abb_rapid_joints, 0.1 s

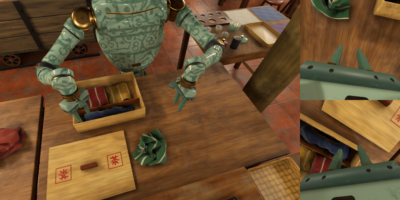R joints 49 50 -23 111 118 -140 46, 496 -326 124, 17 8 -98, 68 -73 5, 42. L joints 78 31 -62 96 108 -110 3, 555 111 129, 15 -25 -96, -99 -1 -15, 40. Torso joints 268. Base. Camera 983 -174 813, -57 19 -80, 28 96 3
T_ROB_R: MoveAbsJ [48.5,49.5,-22.8,111.1,117.8,-140.1,45.9], vmax, fine, tool0;
T_ROB_R: g_MoveTo 41.8;
T_ROB_L: MoveAbsJ [78.0,31.1,-61.6,96.1,107.8,-110.3,2.6], vmax, fine, tool0;
T_ROB_L: g_MoveTo 39.6;
Set_torso [267.8];
Set_base [0.0,0.0,0.0];

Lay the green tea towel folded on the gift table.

T_ROB_R: MoveAbsJ [51.3,43.1,-23.5,106.2,113.9,-141.0,36.8], vmax, fine, tool0;
T_ROB_L: MoveAbsJ [77.0,27.2,-60.4,92.6,103.7,-106.9,0.2], vmax, fine, tool0;
